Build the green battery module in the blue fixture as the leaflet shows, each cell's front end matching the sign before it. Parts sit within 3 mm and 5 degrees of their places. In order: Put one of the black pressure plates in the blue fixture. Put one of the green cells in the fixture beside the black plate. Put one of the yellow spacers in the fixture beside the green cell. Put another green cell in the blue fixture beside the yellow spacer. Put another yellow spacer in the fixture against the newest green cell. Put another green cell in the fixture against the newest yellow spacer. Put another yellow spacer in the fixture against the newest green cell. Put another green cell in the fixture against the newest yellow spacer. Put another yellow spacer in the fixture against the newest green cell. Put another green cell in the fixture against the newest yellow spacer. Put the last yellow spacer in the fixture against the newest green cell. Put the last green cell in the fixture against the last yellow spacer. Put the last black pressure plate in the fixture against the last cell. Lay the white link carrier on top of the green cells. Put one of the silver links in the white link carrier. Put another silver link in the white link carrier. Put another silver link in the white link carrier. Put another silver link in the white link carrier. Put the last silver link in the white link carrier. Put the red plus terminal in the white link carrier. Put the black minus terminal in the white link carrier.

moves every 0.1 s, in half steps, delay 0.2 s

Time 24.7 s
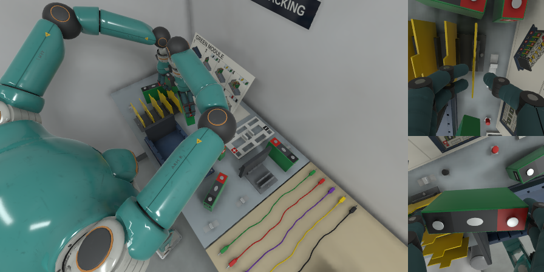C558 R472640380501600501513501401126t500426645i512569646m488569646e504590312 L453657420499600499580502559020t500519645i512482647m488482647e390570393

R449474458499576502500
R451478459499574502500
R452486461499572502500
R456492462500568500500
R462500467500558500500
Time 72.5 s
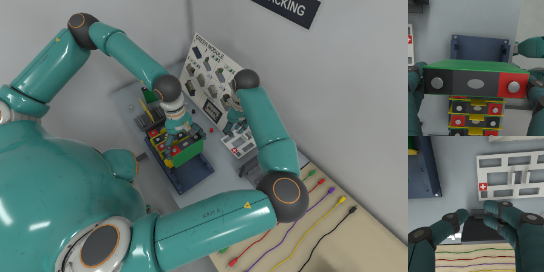C558 R525646346501600500581499558020t500481645i512518647m488518647e532591272 L476648329511598483420498440125t500571645i512429647m488429646e411574383

L493512505
L497502500
hold
hold
hold
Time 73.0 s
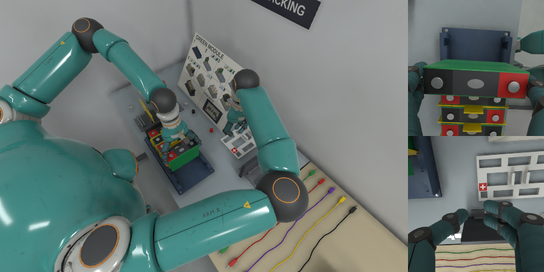C558 R525646347501600500581499558020t500481645i512518647m488518647e532591272 L473655330511598483419499441125t500571645i512429647m488429646e411576384

hold
L495508503503500500500
L491524508504500498500
L489534509
L492536509
L495536506
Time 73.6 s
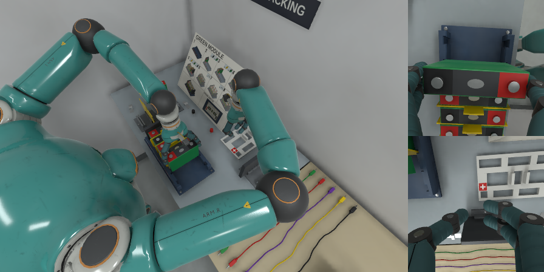C558 R525646346501600500581499558020t500481645i512518647m488518647e532591272 L472659331512598485419500441125t500571645i512429647m488429646e411578385

L496532505
L497522503
L499512502501500498500
L499504502
hold
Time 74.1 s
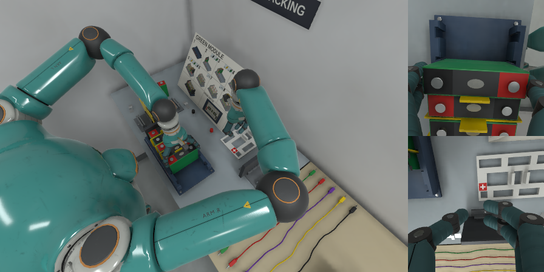C558 R525646347501600500581499558020t500481645i512518647m488518647e532591272 L471669332512598484420500441125t500571645i512429647m488429646e411583386

hold
L499504502t500478504i500518504m500517504
L497502503t500493502i500506502m500506502
L497470500t500501500i500499500m500499500e494476498
L496440502502498501500t500502500i500498500m500498500e486458498
